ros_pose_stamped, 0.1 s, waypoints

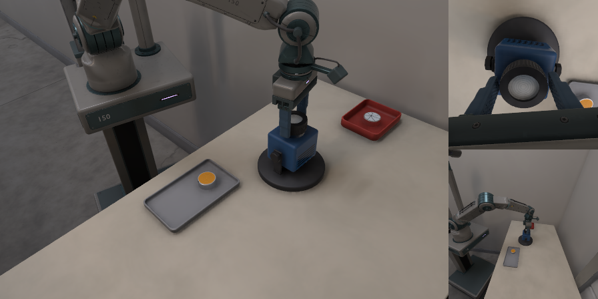R 582 293 138, 1 0 -100, 49 -87 0, 67. Camera 1117 -96 637, -70 29 -66, 44 90 -7
pose: {position: {x: 0.5822, y: 0.2933, z: 0.1379}, orientation: {x: 0.967, y: 0.255, z: 0.005, w: 0.000}}
gripper: {position: 0.0667}

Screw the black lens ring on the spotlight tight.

pose: {position: {x: 0.5819, y: 0.2935, z: 0.1371}, orientation: {x: 0.969, y: 0.246, z: 0.005, w: 0.000}}
